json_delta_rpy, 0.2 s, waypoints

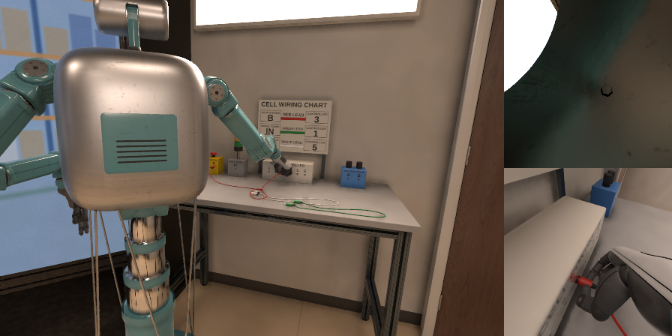R 373 -724 889, 51 -13 -85, -63 -73 -26, 2, tips 18 35 106, 18 58 108, 6 45 62. L 94 195 844, -63 -8 -77, -78 6 63, 96, tips 15 12 123, 21 -106 124, 4 -106 125. Base. Camera -901 23 1228, 90 -40 -20, -40 -92 3

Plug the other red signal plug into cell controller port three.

{"right": {"position": {"x": -13.8, "y": 5.0, "z": 16.5}, "rotation": {"roll": 0.0, "pitch": 0.0, "yaw": 0.3}, "grip": 0.04, "thumb": {"thumb_x": 0.1, "thumb_y": -1.2, "thumb_z": -0.3}, "index": {"index_x": 0.0, "index_y": 0.9, "index_z": -0.5}, "middle": {"middle_x": 0.0, "middle_y": 0.0, "middle_z": 0.1}}, "left": {"position": {"x": 0.1, "y": 0.0, "z": 0.0}}}
